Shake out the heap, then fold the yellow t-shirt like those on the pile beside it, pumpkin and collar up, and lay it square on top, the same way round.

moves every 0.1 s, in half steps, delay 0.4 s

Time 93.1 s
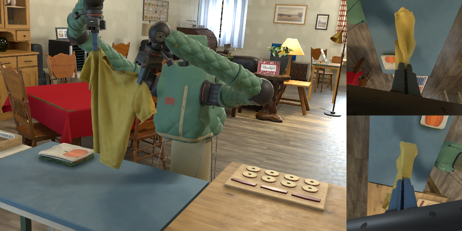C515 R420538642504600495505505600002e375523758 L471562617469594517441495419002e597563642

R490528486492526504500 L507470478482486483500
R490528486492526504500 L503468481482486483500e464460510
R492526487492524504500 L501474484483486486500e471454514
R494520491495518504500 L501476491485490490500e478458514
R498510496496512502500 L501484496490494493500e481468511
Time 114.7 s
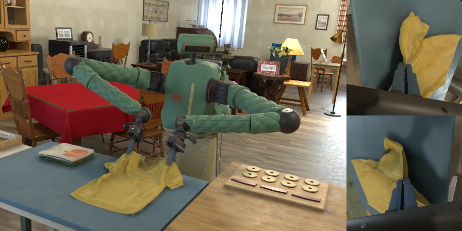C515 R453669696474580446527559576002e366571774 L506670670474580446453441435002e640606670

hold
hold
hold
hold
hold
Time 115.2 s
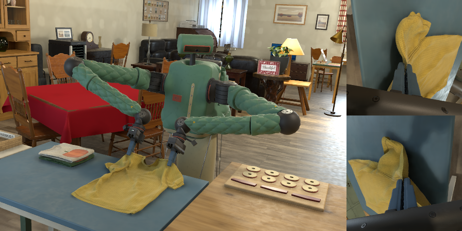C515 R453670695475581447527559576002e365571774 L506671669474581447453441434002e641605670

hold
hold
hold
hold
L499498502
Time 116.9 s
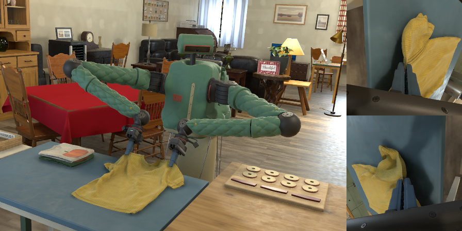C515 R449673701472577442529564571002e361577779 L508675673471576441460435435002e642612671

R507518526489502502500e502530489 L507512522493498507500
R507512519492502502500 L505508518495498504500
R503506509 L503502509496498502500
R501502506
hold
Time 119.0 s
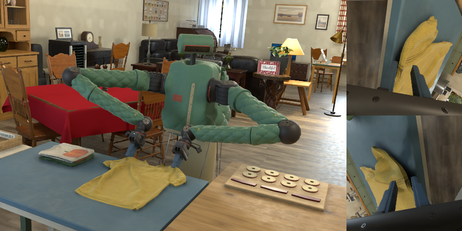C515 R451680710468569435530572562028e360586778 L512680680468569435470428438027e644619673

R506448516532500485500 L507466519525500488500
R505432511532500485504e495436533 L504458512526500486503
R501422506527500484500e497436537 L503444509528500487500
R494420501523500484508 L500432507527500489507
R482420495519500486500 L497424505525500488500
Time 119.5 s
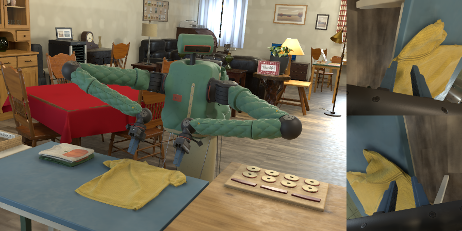C515 R454673716478586454537551578028e359576783 L514675686476583450464445425027e645611672

R466424487516498487504 L492424504522500488504
R449426476513498487500 L484422499519500489500
R436430469513498487503 L477424494518500491505
R425432464513498487500e483492554 L469422492518500491500e456454480
R421438464512498486500 L468426493518500491500e452458482
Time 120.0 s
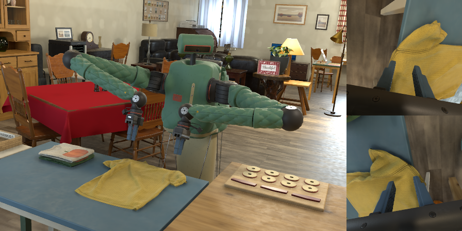C515 R451653715490596472542529586040e356563796 L514659687485594471459467415038e643600671

R433450470508500491500 L473440494514500493500e457468486
R456468480506500494500 L482462495509500497500
R481486492 L492482497
L500490500
R502496501 L503496502500500500500
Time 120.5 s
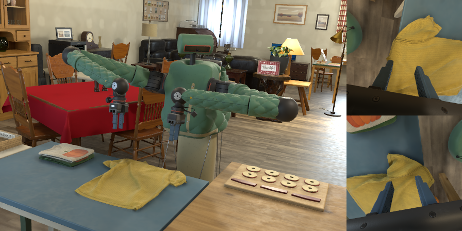C515 R433638706501598482543515589043e352560810 L507641685493599486457484411043e634589668

hold
hold
L499498502
R502500501
L499500502
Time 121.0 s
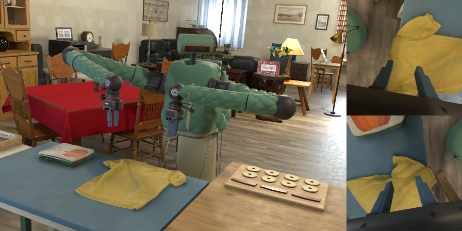C515 R430636705502599484543514589043e351561812 L506639685494599488457486411043e633588667

hold
hold
hold
R497498491500504500500 L496498502500496500500
R491498477501510498500 L489500502502492501500
R481500456503518499500 L474502502503486502500
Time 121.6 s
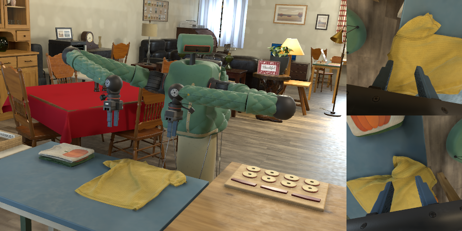C515 R430637705502599484543514589043e351561811 L506639685494599487457486411043e633588667

R473500439506526499500 L464504503506480502500
R472502426506530499500e523498436 L456506504506478502500
R472504423506532499500e524500435 L455510503505476503500
R472506426506532499500e527500434 L452510507505474503500
R474506427506534499500e527504434 L452510507507474504500
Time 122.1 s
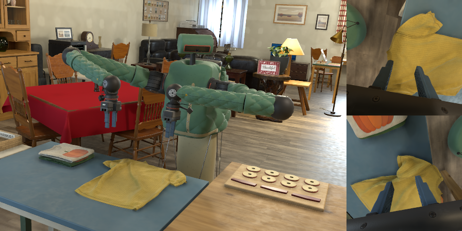C515 R426637697501599486553512584043e353561806 L501640685494599489465488407043e628589665

R476508428504534498500e528508432 L450510507507476504500
R479510431504532498500e528514432 L451512506505476503500
R481512432506532499500e532514430 L450514507506474502500
R481512435506532499500e534516431 L450516507508474503500
R483514436506532499500e534516434 L448516509507476504500
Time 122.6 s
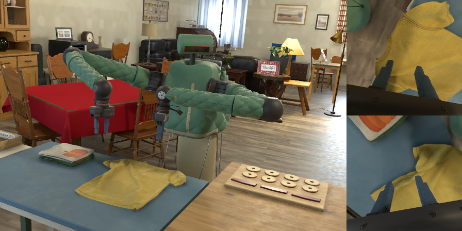C515 R419639677499600491576506565043e359560791 L489643686493600494487493401043e615591662

R485514440503532499500 L448514509504476505500
R488514439503532499500 L445516511504474505500
R488516442506532499500 L444516508501474506500e444514494
R490518443503532499500 L443520510498476506500
R492520444500534500500e538526439 L442520507497476508500
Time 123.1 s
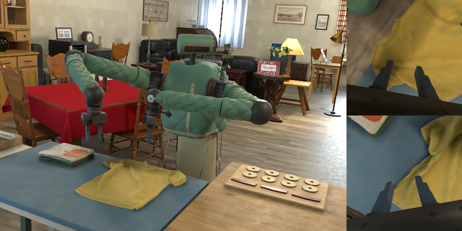C515 R414644660500600497591502541043e366562777 L475648687492600497509498400043e602594659

R491520446497534501500e538526439 L443524510497476508500
R494524448497532501500e538528443 L443522510497476508500
R498528446497532501500 L440526511496474507500
R498532446497532501500 L438528509496474507500
R501538448496532502500 L437530511496476507500
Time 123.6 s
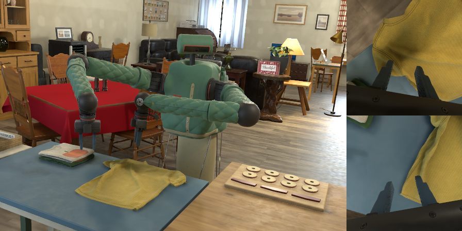C515 R411649645500600500599500513043e374566764 L460654689488599495531499405043e588597658

R503540449494534501500 L436530513497476508500
R503542452494534501500e545544443 L438530514497474508500e435526507
R505542453497532501500e551546442 L438532514496474507500
R508542455497532501500e551548445 L438534514496476507500
R509540461497528501500 L442532512497478508500
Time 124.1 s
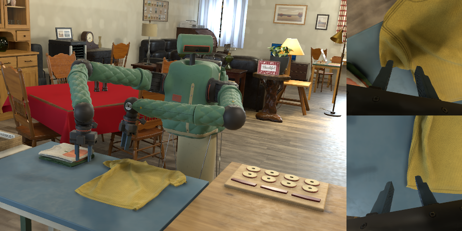C515 R410659631499600497599500484043e382573753 L444662691484598489551499414043e572602659

R508530469497522501500 L456522509498484506500
R507520483497514501500 L471512507497490505500
R504508493497508501500 L488504507
L498500503499498502500
hold
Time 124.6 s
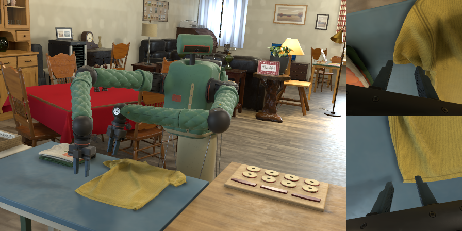C515 R411670619498600496591500459043e391580743 L429670694482597483568500426043e557607661

hold
hold
hold
L503496502
R503494502 L506496502
L504496501
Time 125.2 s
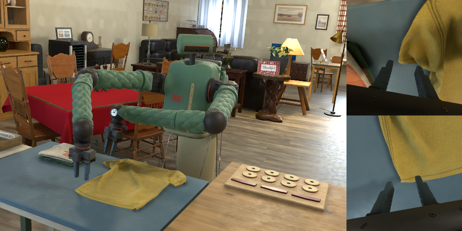C515 R411671618498600495590499456043e391581743 L427671695481597482569500428043e555608662

hold
hold
R500502500 L499502502
R500508500 L497508501500500500497
R500518500 L494518501
R500526500 L493526500
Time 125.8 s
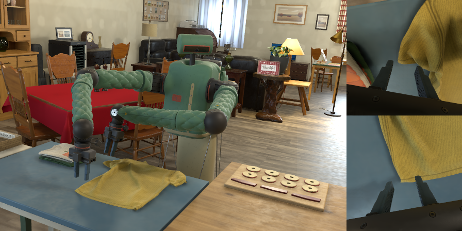C515 R411671618498600495590499456043e391581743 L427671694481597482569500428043e556608662

R500534500 L493532500
R500534500e522538478 L497532498500500500497
R502534501 L499532497e495524504
R503530502 L501530498e495522504
R503522502 L500522500e496516502
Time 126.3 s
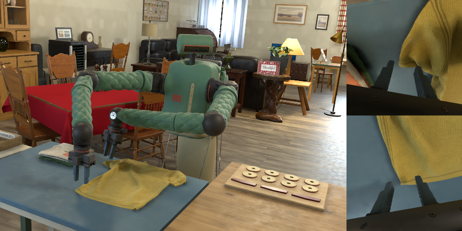C515 R411677618498600495590499456043e392585742 L426677694481597482569500428040e554611662

R503514502 L500514500e496514502
L501504498e499512502
R502498501
hold
hold
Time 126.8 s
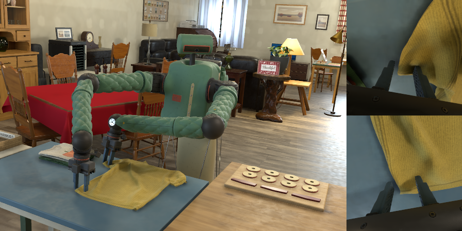C515 R411685618498600495590499456043e393588741 L425684694482597482569500428037e553614663

hold
R502498501502500501492 L502500501500500500494
R501500503501500503485 L502502501500500500488
L501502503
R498500503500500500497
R498500503500500500490
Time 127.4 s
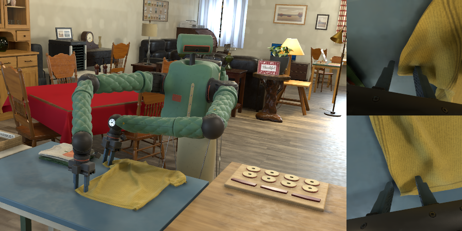C515 R411685618498600495590500456043e393588740 L425684694482597482569500428032e553614663

hold
R499500502500500500509
L501502503501500503490
R498500503 L499502502501500503490
R499500504501500503493 L501502503500500500490
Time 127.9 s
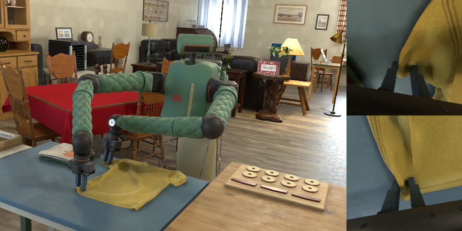C515 R411685618498600495590500456019e393588740 L425684694482597482569499428026e553614663

L501502503500500500503
hold
R499500502 L502502501502500501500
R499500502500500500490 L502502501502500501490
R499500502500500500490 L502502501502500501490
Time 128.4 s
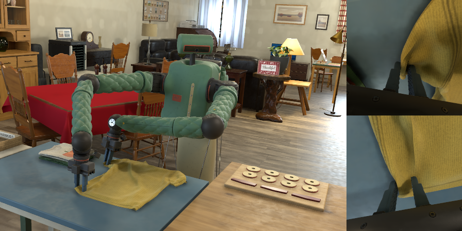C515 R411685618498600495590500456021e393588740 L425684694482597481569499428019e553614663

R498500503 L501502503500500500490
R498500503499500502496 L501502503500500500497
L499502502
R498500503502500501503 L499502502502500501505
hold
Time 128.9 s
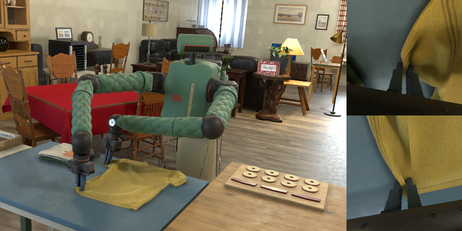C515 R410685618498600495590499456012e393589741 L425684694481597482569500428008e553615663

R501500503
L502502501500500500497
R501500503499500502495
hold
hold
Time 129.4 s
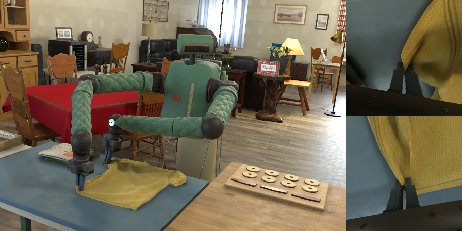C515 R410685618498600496590500456007e393589741 L424684694481597482569500428007e553615663

hold
hold
R501500503 L501502503500500500490
hold
hold
hold
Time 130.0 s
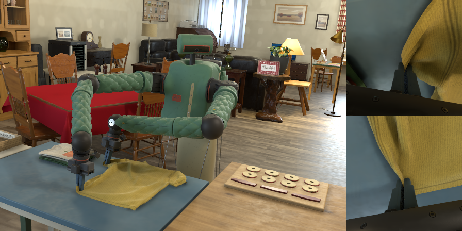C515 R410685618498600495590500456003e392588741 L424684694481597482569500428003e553615663

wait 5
R501498503 L502498504
R501496503 L502492504500504500500
R499492502 L502484508500508500500
R498486503 L501476513500510500500
R499482504 L502474516500512500500
R499482504 L502478518500514500500
R501484503 L502484523502516501500
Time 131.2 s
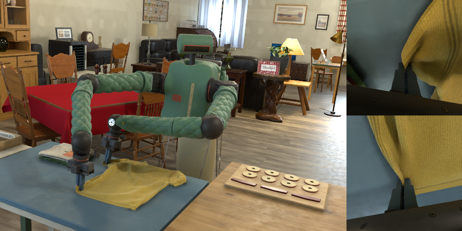C515 R410685618498600495590500456003e392588741 L424684694481597482568499427003e553614663

R499486502 L499490526502518501500
R496488502 L498492528500518500500
R493488503 L498494528500518500500
L499496523500514500500
R499492502 L501496517500510500500
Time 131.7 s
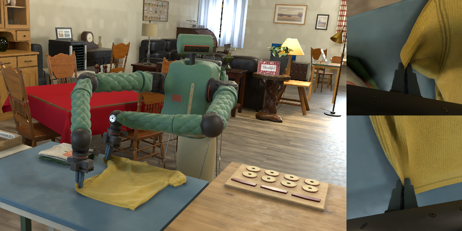C515 R409681619497600495590500456003e391586742 L424679699479597485559500419003e553612663

L501496510e497502501
Le497500501
hold
R501496503
hold
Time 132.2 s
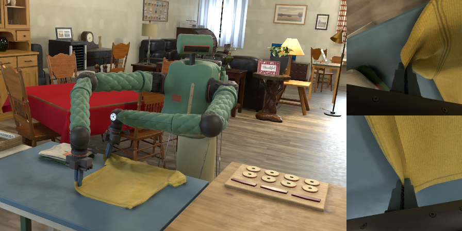C515 R408680619498600495590500456003e391586742 L424678704478597487548500412003e551612663

hold
hold
hold
hold
Le497498501
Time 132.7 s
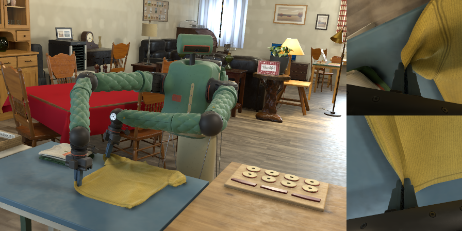C515 R407680619498600495590500456003e391586743 L424678704478597487548500412003e551611663

Le490468501
Le491444499
L501496503e486436500
Le482436505
Le484432506
Le486438507
Le481440511
hold
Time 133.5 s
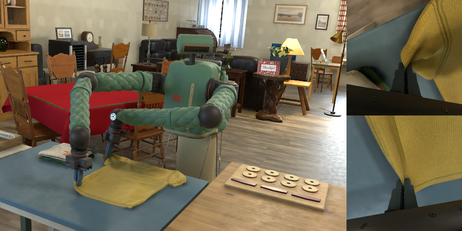C515 R407680619498600495590500456003e391586743 L423679704478597487548500412003e548596663

hold
hold
R502494501 L504492498502498501500
R503494502501500503500 L506484499503496502500
R503490502501500506500 L507474500506492502500e512498496
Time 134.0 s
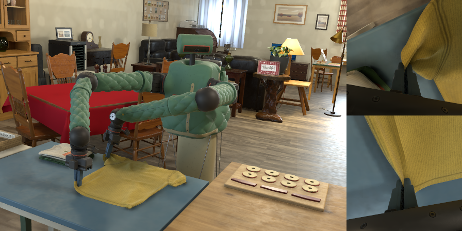C515 R407680619498600495590500456003e391586742 L423679705478597487548500412003e545583665

R504488501502500508500 L510466499508488503500
R506484499503500509500 L515458496509486504500
R508486498504500512500 L519458493512484503500
R509486497504500512500e540506469 L524460489512482503500
R510488499504500512500e541504467 L526460491514482504500
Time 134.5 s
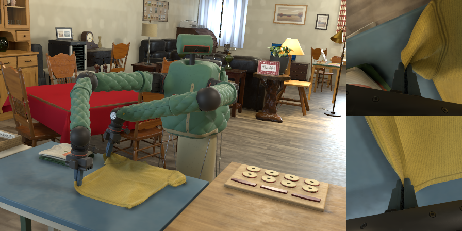C515 R408679619495600496590502456003e392584742 L424675704477597489552503415003e548581665

R510490499504500512500 L528466490514482504500
R511490498504500512500 L529470488512482503500
R509490497504500512500 L532474485511482505500
R511492498504500512500 L537476484513484506500e554510491
R515492496503500514500 L547476481513484506500e564512490
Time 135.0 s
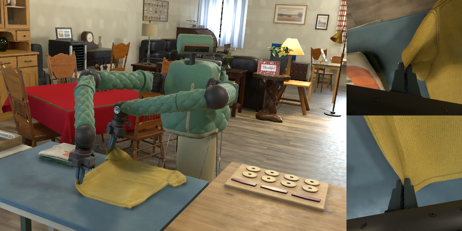C515 R409676618486599499589513456003e397580738 L429666701475597496564513424003e559579662

R516492494503500514500 L552476477512482508500e570512492
R516492494504498512500 L554480476512482508500e575520492
R518496495506498513500 L555484475512482508500
R515494496504500512500 L554486476511484505500
R517496497504500512500e541534472 L554490476510484507500
